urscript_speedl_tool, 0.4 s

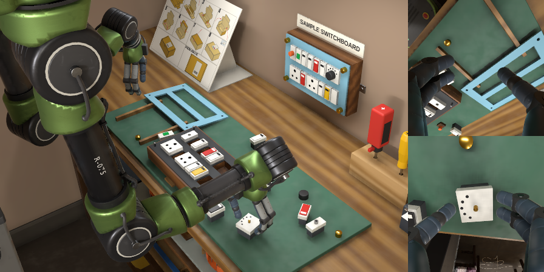R 55 953 959, 0 100 0, 73 0 -68, 52, tips 0 -35 145, 12 34 147, -12 34 146. L -244 840 1435, 0 100 0, 23 0 97, 56, tips 0 37 146, 12 -36 146, -12 -36 147. Base. Camera 1006, -3 59 81, 100 6 0

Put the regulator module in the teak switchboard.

speedl(in_tool([0.000, 0.000, 0.005, 0.00, 0.00, 0.00]), a=5) # right
rq_move(174) # right
set_thumb([0.000, 0.007, 0.001]) # right
set_index([0.000, -0.011, 0.000]) # right
set_middle([0.000, -0.011, 0.000]) # right
speedl(in_tool([0.000, 0.000, 0.000, 0.00, 0.00, 0.00]), a=5) # left
rq_move(141) # left
set_thumb([0.000, 0.000, 0.000]) # left
set_index([0.000, 0.000, 0.000]) # left
set_middle([0.000, 0.000, 0.000]) # left
set_base([0.000, 0.000, 0.000])
